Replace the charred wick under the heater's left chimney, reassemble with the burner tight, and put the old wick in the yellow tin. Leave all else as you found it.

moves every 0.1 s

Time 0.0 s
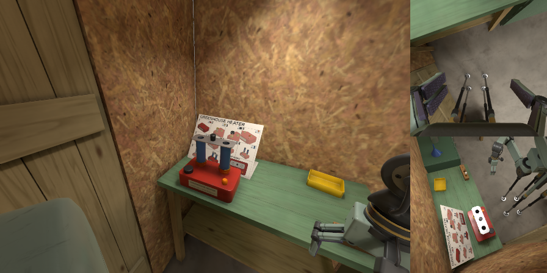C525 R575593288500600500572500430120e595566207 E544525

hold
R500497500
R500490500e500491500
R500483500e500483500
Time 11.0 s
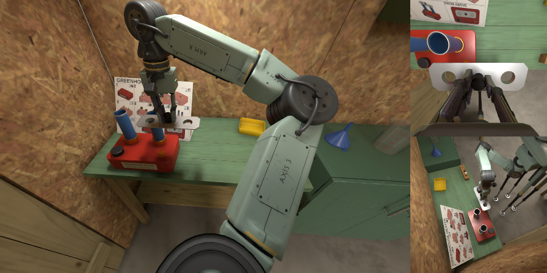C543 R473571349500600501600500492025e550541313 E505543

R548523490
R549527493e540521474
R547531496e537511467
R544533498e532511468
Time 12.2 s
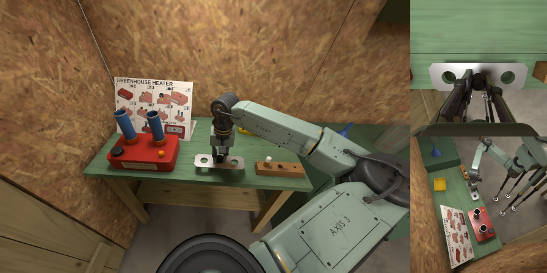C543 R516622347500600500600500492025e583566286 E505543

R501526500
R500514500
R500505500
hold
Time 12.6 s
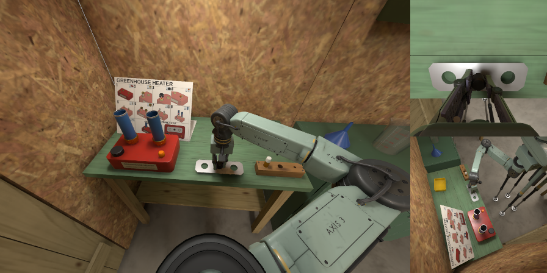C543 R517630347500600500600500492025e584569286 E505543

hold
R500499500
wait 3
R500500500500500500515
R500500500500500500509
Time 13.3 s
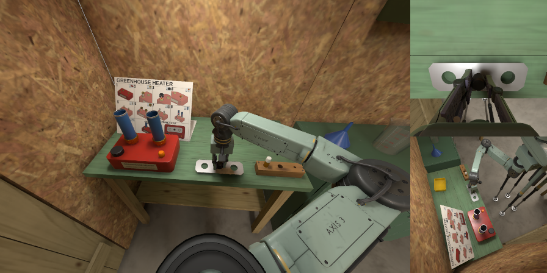C543 R517630347500600500600500492029e583569286 E505543

hold
hold
hold
hold
R500490499
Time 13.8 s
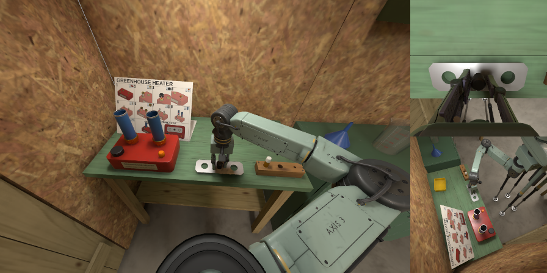C543 R517630347500600500600500492034e583569286 E505543

R500479499
R497472500
R492468500500500500532
R482465499
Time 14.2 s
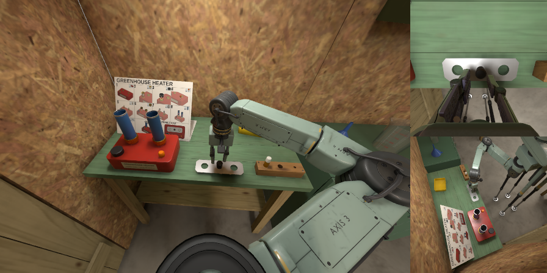C543 R514617346500600500600500492037e582564286 E505543

R470463498
R462464498
R459467499
R459470500
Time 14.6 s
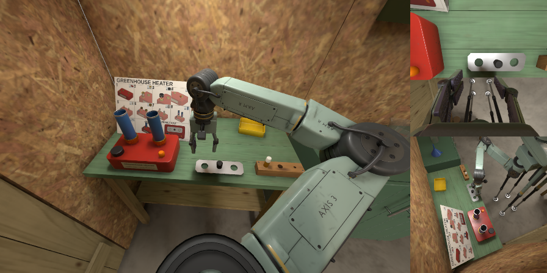C543 R498601346501600500600500492066e574554295 E505543

R458472501
R455472502
R455473503
R455475505
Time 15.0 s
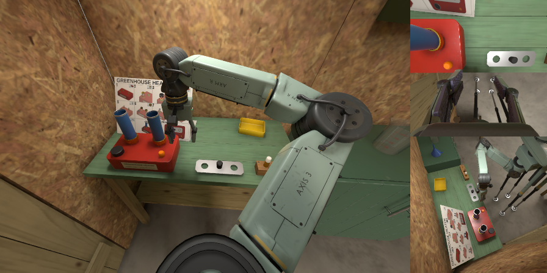C543 R478589347501600500600499492066e560545307 E505543

R455476508
R455476510
R455477511e457496525
R454478513e455499524
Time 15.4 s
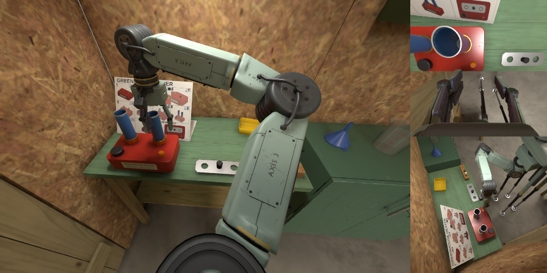C543 R458579351500600500600500492066e542540317 E505543

R454480516
R455481518
R456483519
R455485522
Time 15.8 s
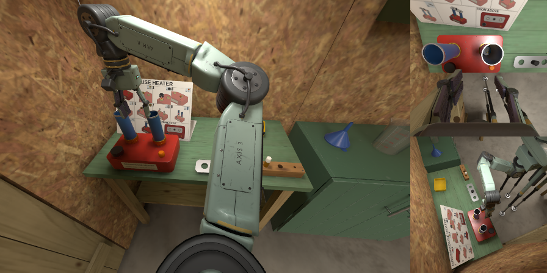C543 R438570359500600499600499492066e520537324 E505543

R456488524
R457492525
R459498525
R470508520
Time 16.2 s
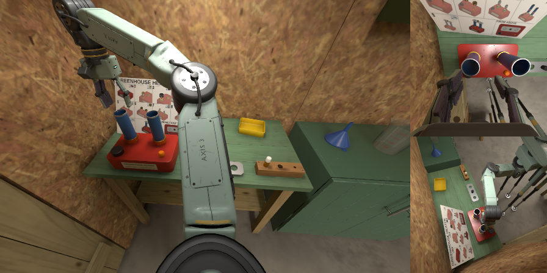C543 R420568369500600499600499492066e495538326 E505543

R482514513
R493513507
R499509503
R500505501
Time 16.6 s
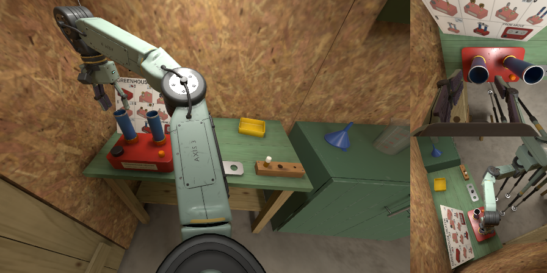C543 R417573372500600500600500492066e489540327 E505543

R500503500
hold
hold
hold
R501509500500500500491
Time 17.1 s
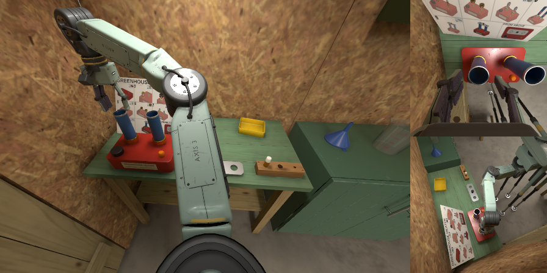C543 R417573372500600500600500492066e490541327 E505543

R501519500
R501524500
R500524500
R500519500
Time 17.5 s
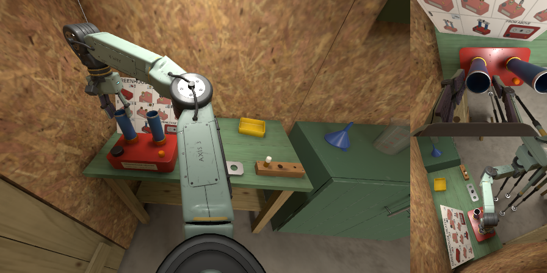C543 R417582372500600500600500492057e493545329 E505543

R500513500
hold
R500502500
R500500500500500500480
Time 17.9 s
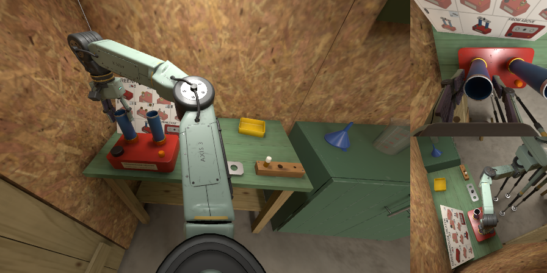C543 R417586372500600500600500492057e494546330 E505543

hold
hold
hold
hold
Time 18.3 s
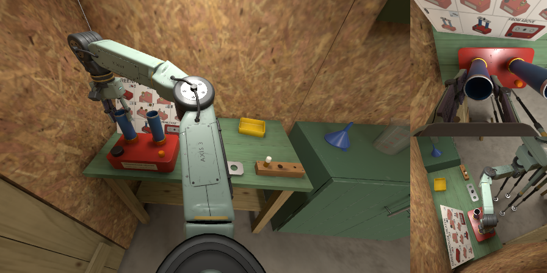C543 R417586372500600500600500492048e494546330 E505543

hold
hold
hold
R500495500
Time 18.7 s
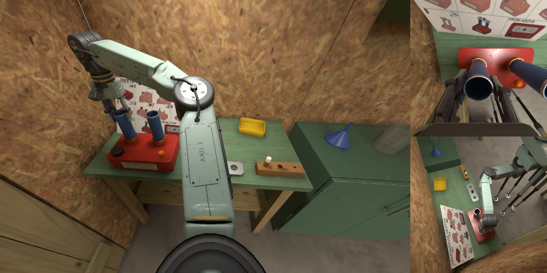C543 R417586372500600500600500492048e494546330 E505543

R500488500
R500479499
R500475499
R500477500
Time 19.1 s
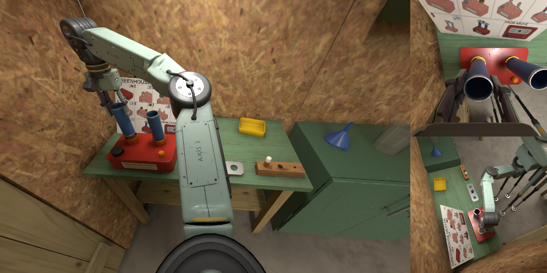C543 R417577371500600500600500492048e492543328 E505543

R500485500
R500492500
hold
hold
hold
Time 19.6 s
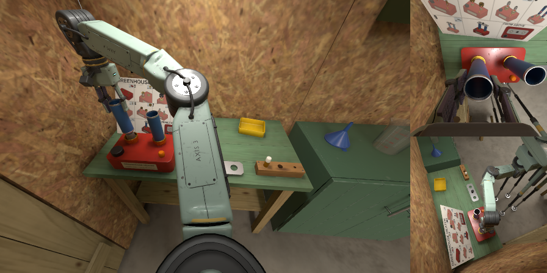C543 R417574371500600500600500492048e491541327 E505543

R490493504
R479487509
R470492510500500500500
R464501509
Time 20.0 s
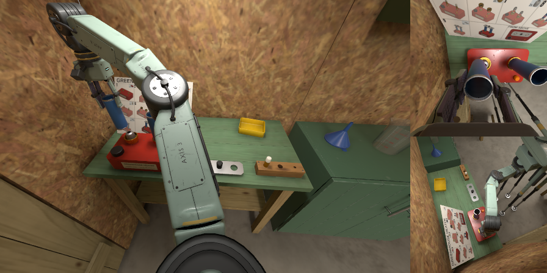C543 R409571375500600499600500492048e477541324 E505543

R463509504
R462518492
R463527481
R473535473
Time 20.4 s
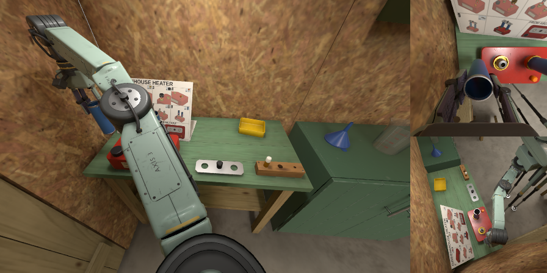C543 R393578372501600500600499492048e461546319 E505543

R482540468
R490544468
R494545473
R497543483
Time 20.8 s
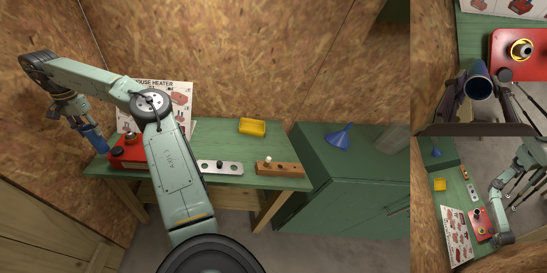C543 R388597359500600501600500492048e470553326 E505543

R498536492
R500524497
R500513499
R500505500
